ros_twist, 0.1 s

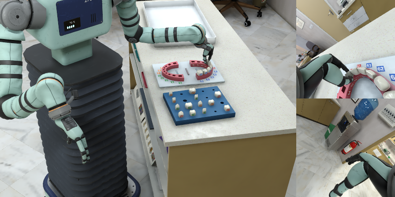R 476 -277 206, -1 0 -100, 100 0 -1, 81, tips 13 -10 103, 18 89 104, 3 90 105. L 156 631 53, -1 0 -100, 15 -99 0, 6, tips 13 -26 105, 13 -53 106, 5 -37 55. Base. Camera 1292 -669 999, -64 52 -57, 63 77 0

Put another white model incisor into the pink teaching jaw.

right_twist: {linear: {x: 0.000, y: 0.000, z: 0.000}, angular: {x: 0.00, y: 0.00, z: 0.00}}
right_gripper: {position: 0.081}
right_thumb: {thumb_x: 0.000, thumb_y: 0.000, thumb_z: 0.000}
right_index: {index_x: 0.000, index_y: 0.000, index_z: 0.000}
right_middle: {middle_x: 0.000, middle_y: 0.000, middle_z: 0.000}
left_twist: {linear: {x: 0.001, y: 0.000, z: 0.017}, angular: {x: 0.00, y: 0.00, z: 0.00}}
left_gripper: {position: 0.001}
left_thumb: {thumb_x: 0.000, thumb_y: -0.012, thumb_z: 0.000}
left_index: {index_x: 0.000, index_y: 0.012, index_z: 0.000}
left_middle: {middle_x: 0.000, middle_y: 0.000, middle_z: 0.000}
cmd_vel: {linear: {x: 0.000, y: 0.000}, angular: {z: 0.00}}
